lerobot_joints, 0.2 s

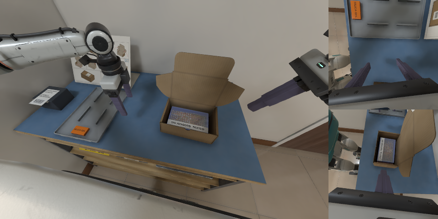R joints 128 62 -117 106 -54 74 -48, 434 -217 213, 5 43 -90, 100 -7 2, 0. L joints 98 55 -93 110 94 -90 -25, 440 251 117, 4 0 -100, 98 18 4, 97. Torso joints 313. Base. Head 12 50. Camera 145 16 477, 63 13 -77, 21 -98 0
{"right_j1.pos": 127.8, "right_j2.pos": 62.4, "right_j3.pos": -116.9, "right_j4.pos": 106.5, "right_j5.pos": -54.0, "right_j6.pos": 74.0, "right_j7.pos": -47.9, "right_grip.pos": 0, "left_j1.pos": 98.4, "left_j2.pos": 55.3, "left_j3.pos": -93.4, "left_j4.pos": 110.1, "left_j5.pos": 93.9, "left_j6.pos": -90.4, "left_j7.pos": -24.6, "left_grip.pos": 76, "t1.pos": 312.7, "forward.pos": 0.0, "left.pos": 0.0, "turn_left.pos": 0.0, "pan.pos": 12.0, "tilt.pos": 50.1}

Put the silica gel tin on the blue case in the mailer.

{"right_j1.pos": 127.9, "right_j2.pos": 62.4, "right_j3.pos": -116.9, "right_j4.pos": 106.5, "right_j5.pos": -54.0, "right_j6.pos": 74.0, "right_j7.pos": -47.8, "right_grip.pos": 0, "left_j1.pos": 97.8, "left_j2.pos": 60.0, "left_j3.pos": -93.7, "left_j4.pos": 112.8, "left_j5.pos": 93.3, "left_j6.pos": -90.5, "left_j7.pos": -17.6, "left_grip.pos": 76, "t1.pos": 312.7, "forward.pos": 0.0, "left.pos": 0.0, "turn_left.pos": 0.0, "pan.pos": 12.0, "tilt.pos": 50.0}
